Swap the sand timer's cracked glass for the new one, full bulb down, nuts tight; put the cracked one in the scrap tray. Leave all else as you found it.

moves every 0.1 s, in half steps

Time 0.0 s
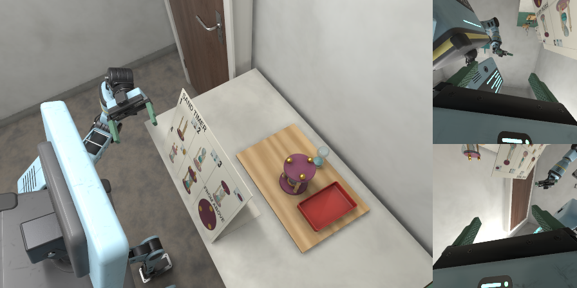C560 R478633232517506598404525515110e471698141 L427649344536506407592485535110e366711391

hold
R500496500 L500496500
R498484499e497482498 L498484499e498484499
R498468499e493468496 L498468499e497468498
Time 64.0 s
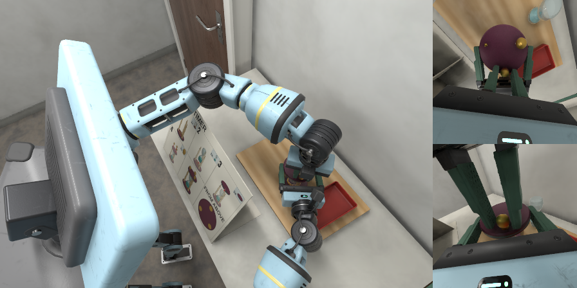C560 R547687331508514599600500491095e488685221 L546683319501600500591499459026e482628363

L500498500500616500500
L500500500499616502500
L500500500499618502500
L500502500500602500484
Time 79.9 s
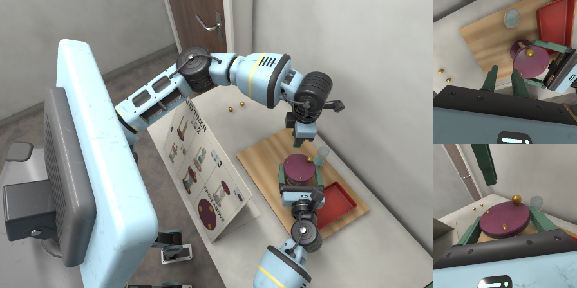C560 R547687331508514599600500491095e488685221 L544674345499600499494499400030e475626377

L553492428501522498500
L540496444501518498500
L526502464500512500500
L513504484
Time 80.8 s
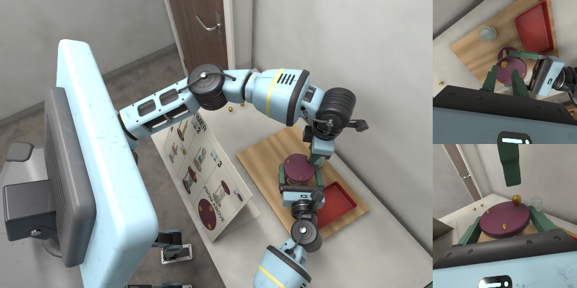C560 R547687331508514599600500491095e488685221 L554673332499600500480499402030e483627361

L502518501
L500534500
L500542500
L500536500
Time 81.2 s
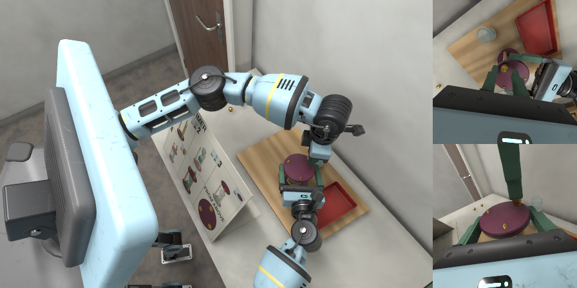C560 R547687331508514599600500491095e488685221 L554680332500600500480500402030e483630363

L500522500499492497480
L500510500501454498500
L500504500500412500500e498492499
L502502501500392500500
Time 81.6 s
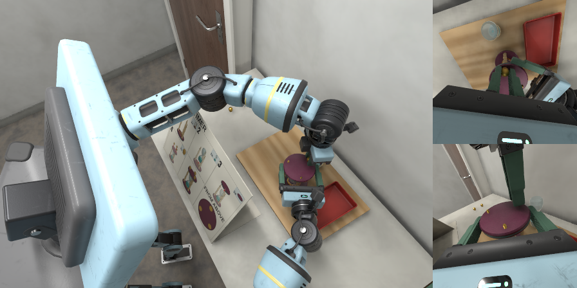C560 R547687331508514599600501491095e488685221 L554683332501600500514500401016e483630363

L500502500500386500500
L500502500500386500500
L500502500502384501490
L500502500502384501500
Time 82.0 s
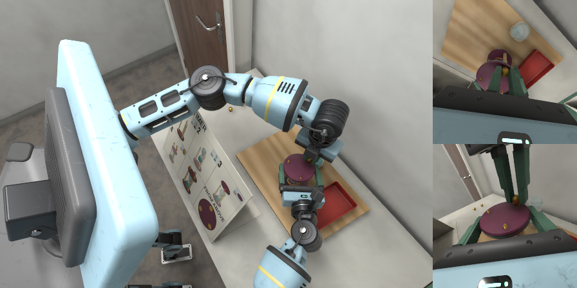C560 R547687331508514599600500491095e488685221 L554683332500600500585500448016e483629363

L500502500502384501500e498488495
L500502500500382500500
L500502500502382501500
L500502500502382501500
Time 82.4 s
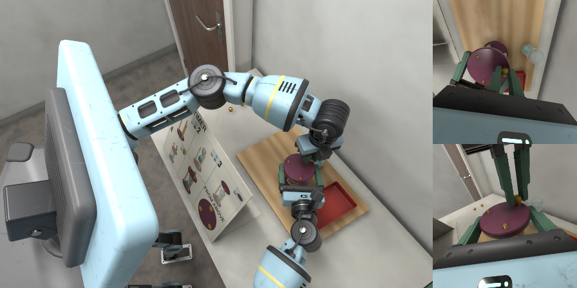C560 R547687331508514599600500491095e488685221 L554683332500600500594500534016e483627362

L500502500502382501500
L500502500503382499500
L500502500503382499500
L500502500500382500500
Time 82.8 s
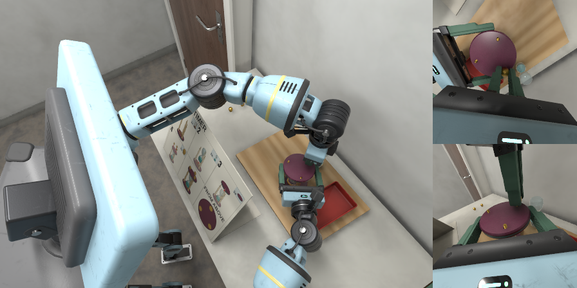C560 R546687331508514599600500491095e488685221 L554683332499600500532500595016e483626361

L500502500500382500500e499488497
L500502500502382501500
L500502500502384501500
L500502500502382501500
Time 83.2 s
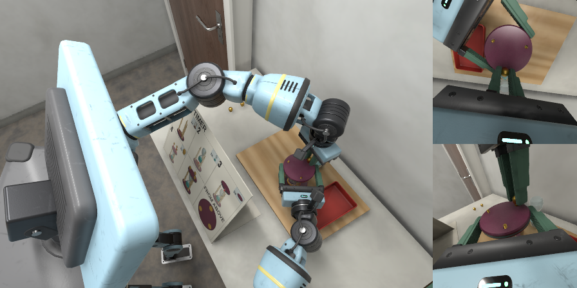C560 R546687331509514599600500491095e488685221 L554682332499600499456500590016e483624361

L500502500502382501500
L500502500502382501500
L500502500502382501500
L500502500502384501500e500486491
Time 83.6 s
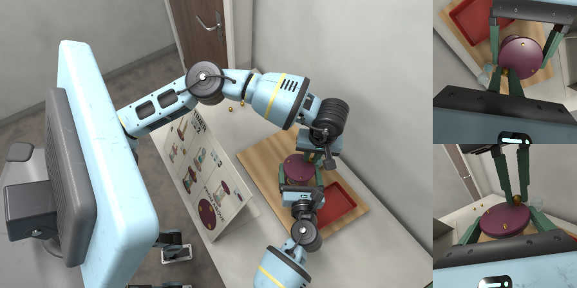C560 R547687331508514599600500491095e488685221 L554682332500600499400500510016e482622361

L500502500502384501500
L500502500502382501500
L500502500502386501500
L500502500500424500500
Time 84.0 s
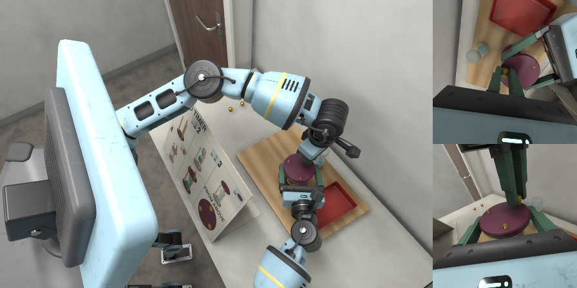C560 R546687331508514599600500491095e488685221 L554682332501600500429500430016e482619359

L500504500500470500500
L500504500500494500500
hold
L500500500
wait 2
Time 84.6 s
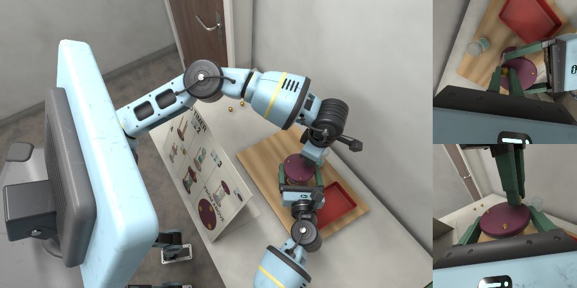C560 R547687331508514599600500492095e488685221 L554682332501600500439500421016e482619359

hold
L500500500500508500510
L500502500500550500500e503516508
L500502500500594500500
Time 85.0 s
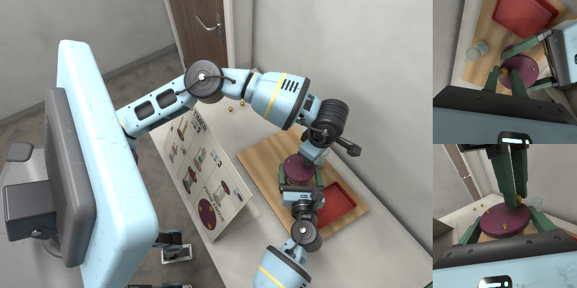C560 R547687331508514599600500491095e488685221 L554682332501600500427500432026e482620360

L501502503500612500500
L500500500500616500500
L500500500499618502500
L500500500499618502500
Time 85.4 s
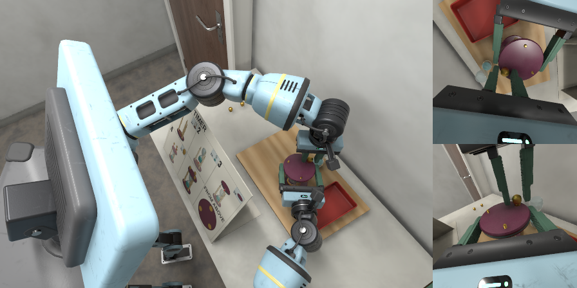C560 R547687331509514599600500491095e488685221 L554683333499600500403499523026e482624361

L500502500498618499500
L500500500498618499500
L500500500500616500500
L500500500500616500500
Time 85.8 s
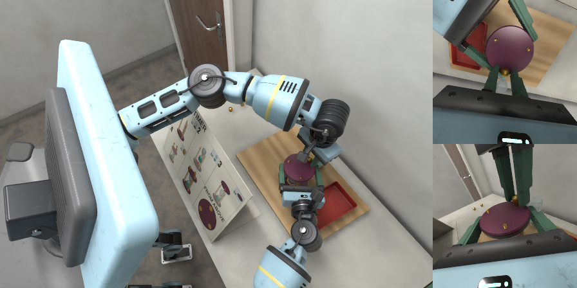C560 R547687331508514599600500491095e488685221 L554683332499600500456500590026e483626362

L500500500498616499500
L500500500500618500500
L500500500500618500500e500502500
L501500498499618502500
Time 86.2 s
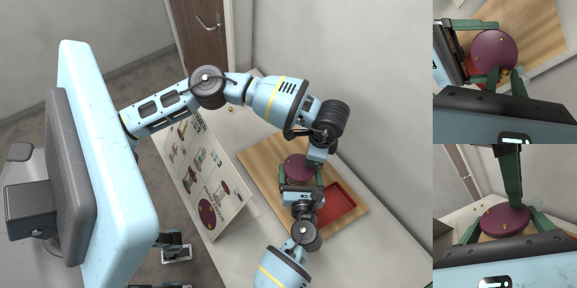C560 R547687331508514599600500491095e488685221 L554683332500600500543500590026e483628362

L500500500499616502500
L500500500498616499500
L501500503498616499500
L499500502500618500500
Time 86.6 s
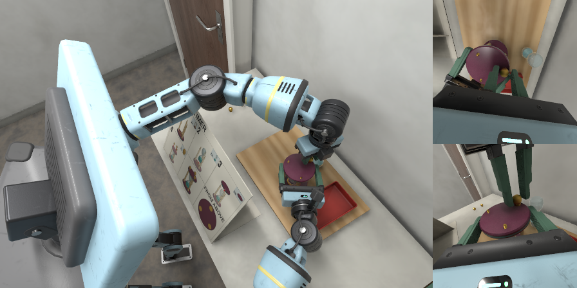C560 R547687331508514599600500491095e488685221 L554683333500600501597500523026e483629363

L501500498499618502500
L501500498499616502500e502502496
L500500500500616500500
L500500500498616499500
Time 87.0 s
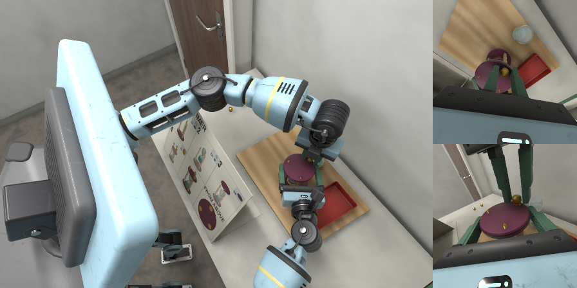C560 R547687331508514599600500491095e488685221 L554683333500600501585500448026e483630363

L500502500497616501500
L500500500500602500484
L500500500500520500500
L500500500500430500500
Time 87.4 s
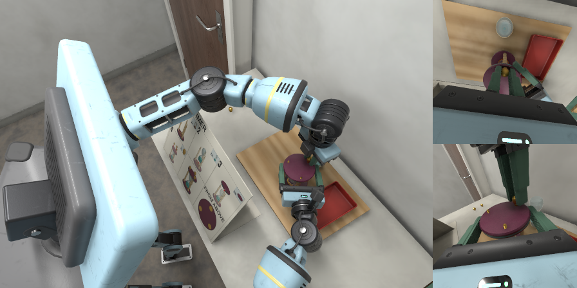C560 R547687331508514599600500491095e488685221 L554683332501600500543500410017e483631363

L500500500502388501500e498486495
L500500500502382501500
L500500500500384500500
L500500500501382498500
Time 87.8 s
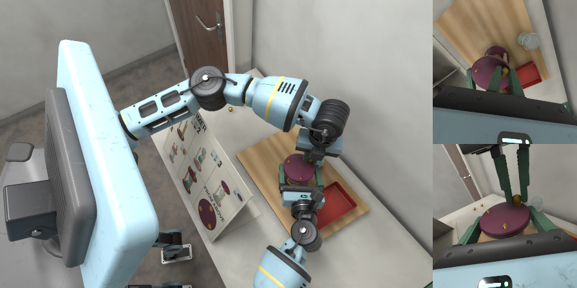C560 R547687331508514599600500491095e488685221 L554683333500600500599500485016e483629363

L500500500503384499500
L500500500502382501500
L500500500500382500500
L500500500501384498500
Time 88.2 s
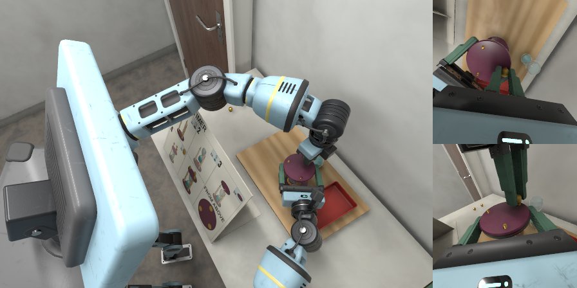C560 R547687331508514599600500491095e488685221 L554683332499600500574500568016e483629362

L500500500501382498500
L500500500500382500500e499488497
L500500500500384500500
L500500500502384501500
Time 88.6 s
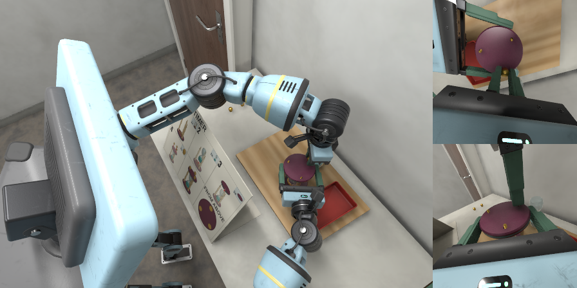C560 R547687331508514599600500491095e488684221 L554683332500600500494500600016e483627362

L500500500502384501500
L500500500502382501500
L500500500502382501500
L500500500502382501500
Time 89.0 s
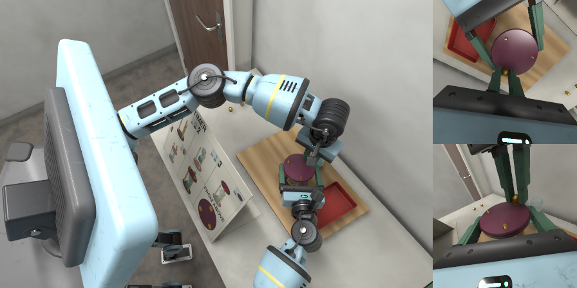C560 R547687331508514599600500491095e488685221 L554683332499600499425500566016e483626362

L500500500502382501500
L499500502502382501500e500486496
L499500502502382501500
L500502500502384501500
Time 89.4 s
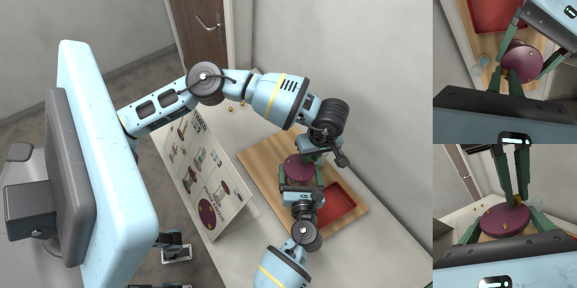C560 R547687331508514599600500492095e488685221 L554682332500600499404500472016e482623361

L500502500502384501500
L500502500502392501500
L500502500500432500500
L500502500500476500500
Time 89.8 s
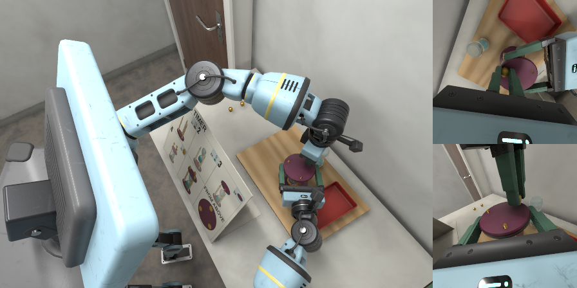C560 R547687331508514599600500491095e488685221 L554682332500600499439500421016e482622360

hold
hold
L500502500500550500510
L500502500500600500500
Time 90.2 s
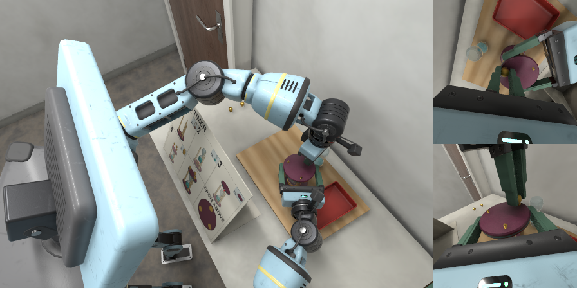C560 R547687331508514599600500491095e488685221 L554683332500600499421500439024e482622360

L500500500500616500500
L500498500498616499500e501504503
L500500500498616499500
L499500502500618500500
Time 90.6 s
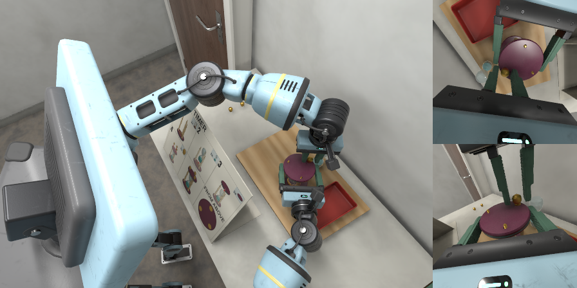C560 R547687331508514599600500491095e488684221 L554683332500600499403500523026e482624361

L500500500500616500500
L500500500500616500500
L499500502500618500500
L500500500498616499500
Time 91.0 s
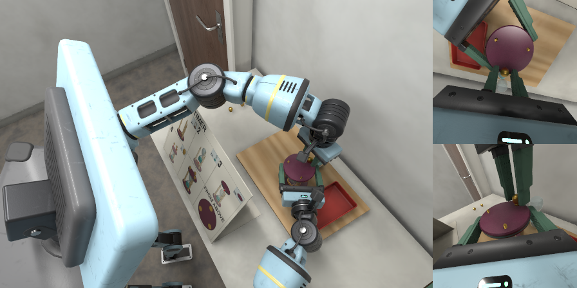C560 R547687331508514599600500491095e488685221 L554682333500600500457500590026e483626362

L500500500499618502500
L500500500500618500500
L501500498498616499500e502502501
L501500503500616500500
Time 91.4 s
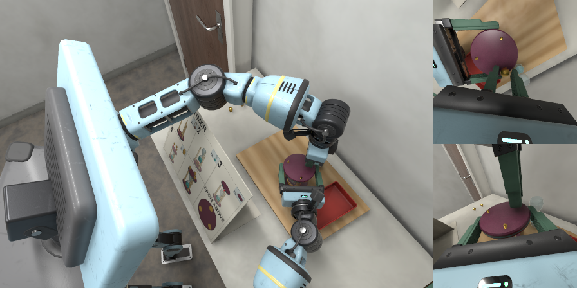C560 R547687331508514599600500491095e488685221 L554683332500600500543500590026e483628362

L500500500500616500500
L500500500499618502500
L500500500499618502500
L500500500498616499500
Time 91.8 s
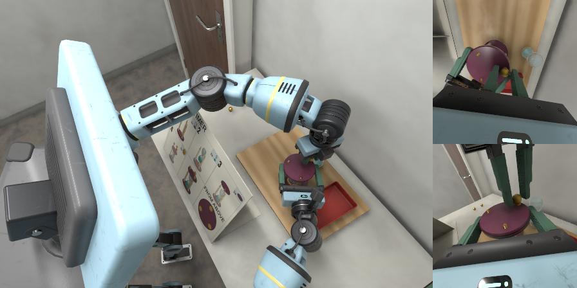C560 R547687331508514599600500491095e488685221 L554682332500600501597500523026e483629362

L500500500498616499500
L500500500500616500500e499502502
L501500498499616502500
L501500498499616502500
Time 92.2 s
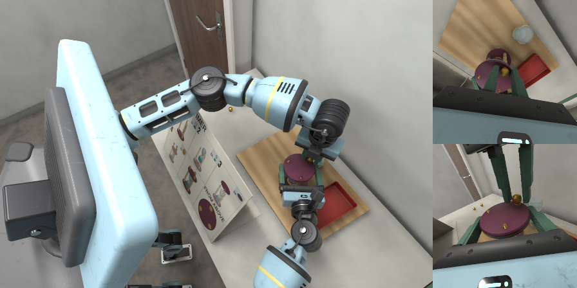C560 R547687331508514599600500491095e488685221 L554682332500600500579500439026e483630363

L500502500500618500500
L499500502500602500484
L500500500500520500500
L500500500500430500500e498492499
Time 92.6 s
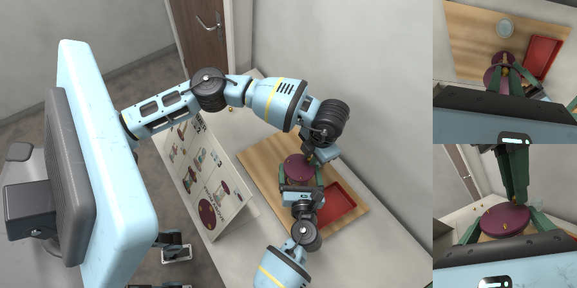C560 R547687331508514599600500491095e488685221 L554682332501600500551500414016e483631363

L500500500500390500500
L500500500500382500500
L500500500500382500490
L500500500502382501500
